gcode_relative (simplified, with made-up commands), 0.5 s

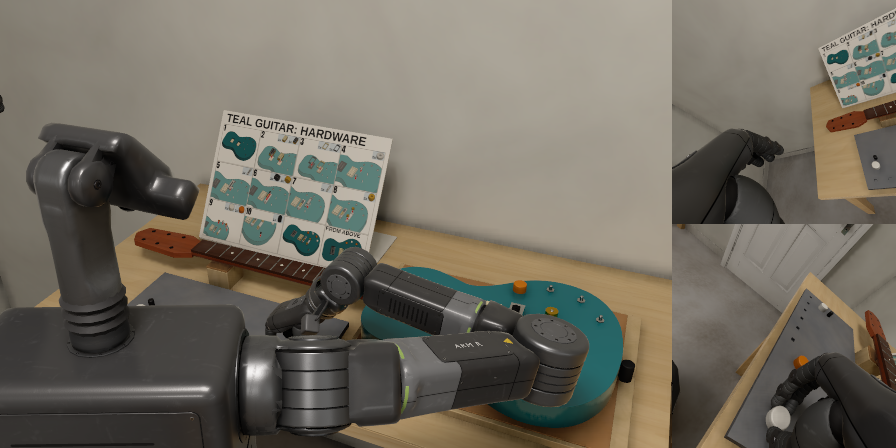R 345 -165 32, 0 0 -100, 41 91 0, 17, tips 14 30 124, 24 62 126, 6 62 125, -9 40 58, -21 40 53. L 389 269 460, 1 -1 -100, -100 0 -1, 96, tips 15 12 123, 21 -106 124, 4 -106 125, -13 -107 122, -28 -104 102. Base. Camera -529 -263 817, 86 2 -51, 1 -100 -2

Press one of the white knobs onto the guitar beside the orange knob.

T1 G91 G1 X-0.2 Y0.3 Z6.8 A0.0 B0.0 C0.0 S2.4
T1 M100 (ring) -0.9 1.1 -1.2
T1 M100 (little) -0.6 1.7 -1.3
